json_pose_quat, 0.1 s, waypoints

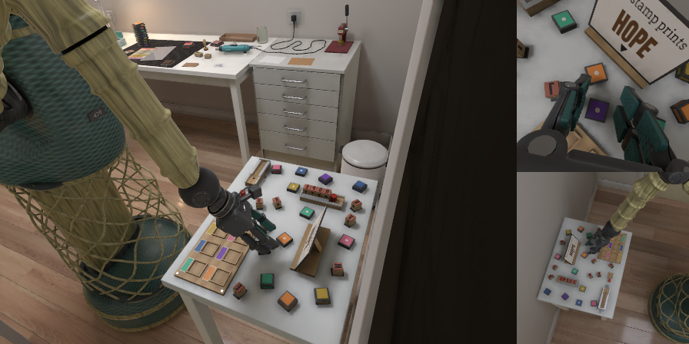R 778 -144 810, 48 24 -84, 45 -89 0, 44. Base. Camera 991 -583 1427, -33 70 -64, 93 35 -10
{"arm": {"position": [0.778, -0.144, 0.810], "rotation": [0.065, -0.934, -0.222, -0.273], "gripper": 0.044}, "base": [0.000, 0.000, 0.000]}

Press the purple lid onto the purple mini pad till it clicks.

{"arm": {"position": [0.778, -0.143, 0.793], "rotation": [0.064, -0.934, -0.222, -0.273]}, "base": [0.000, 0.000, -0.001]}
